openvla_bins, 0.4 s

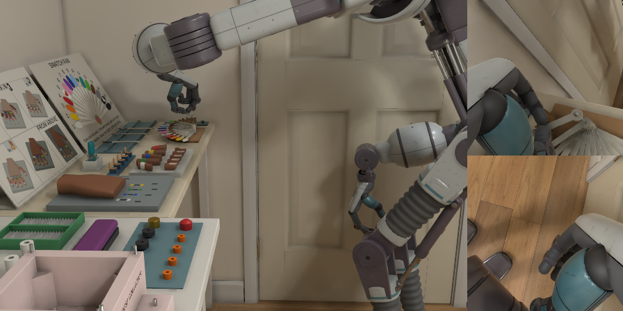R 499 250 1807, 60 80 -2, -71 54 46, 37, tips 21 29 153, 30 87 155, 6 87 154. L -166 -145 1762, -1 94 34, -72 23 -66, 0, tips 24 -45 134, 27 -69 136, 9 -54 86. Base. Camera 1204, -2 -96 -28

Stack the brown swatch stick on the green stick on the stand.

128 128 128 128 128 128 79 128 128 128 128 128 128 128 128 128 129 129 129 128 128 128 0 128 128 128 128 128 128 128 128 128 128 128 128
